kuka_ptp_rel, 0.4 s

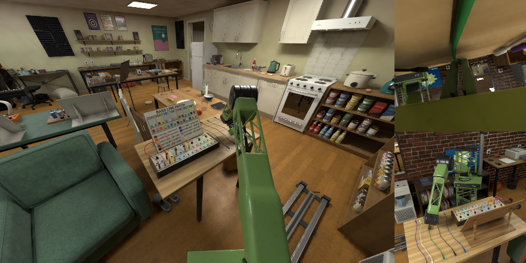R joints 6 59 78 -33 90 -27, 860 -212 808, -66 -48 -57, 59 -81 0, 9. Torso joints 554. Base. Head -2 35. Camera 28 192 1493, 82 -3 -57, -3 -100 0

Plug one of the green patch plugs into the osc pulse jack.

PTP_REL {A1 -0.01, A2 -0.43, A3 -0.20, A4 0.01, A5 0.53, A6 -0.34}
GRIP(0.0)
